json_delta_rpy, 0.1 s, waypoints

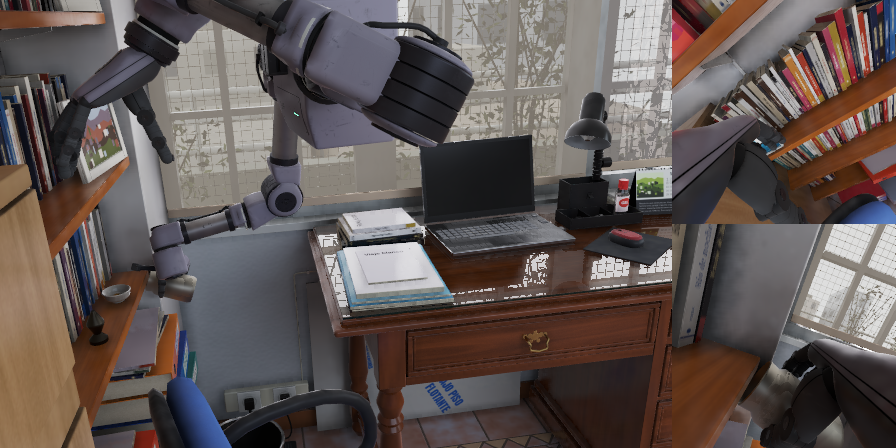R 380 -452 809, 21 -46 -86, -27 -88 40, 66, tips 15 5 125, 24 85 126, 5 86 126, -14 87 122, -36 84 109. L 381 347 1328, 0 0 -100, -100 0 0, 96, tips 15 12 123, 26 -105 124, 5 -106 125, -16 -106 122, -40 -102 103. Base. Camera 320 1127 1490, -25 -91 -34, -96 29 -5

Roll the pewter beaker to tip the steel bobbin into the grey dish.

{"right": {"position": {"x": -2.9, "y": -0.1, "z": -0.5}, "rotation": {"roll": -0.9, "pitch": -4.8, "yaw": 0.0}, "grip": 0.53, "thumb": {"thumb_x": 0.8, "thumb_y": 31.7, "thumb_z": -4.1}, "index": {"index_x": -1.0, "index_y": -14.4, "index_z": -0.7}, "middle": {"middle_x": 1.0, "middle_y": -9.5, "middle_z": -1.3}, "ring": {"ring_x": 1.0, "ring_y": -6.3, "ring_z": -0.2}, "little": {"little_x": -0.9, "little_y": -0.3, "little_z": 0.1}}, "left": {"position": {"x": 0.0, "y": 0.2, "z": -0.6}}, "base": {"forward": 0.0, "left": 0.7, "turn_left": 0.0}}
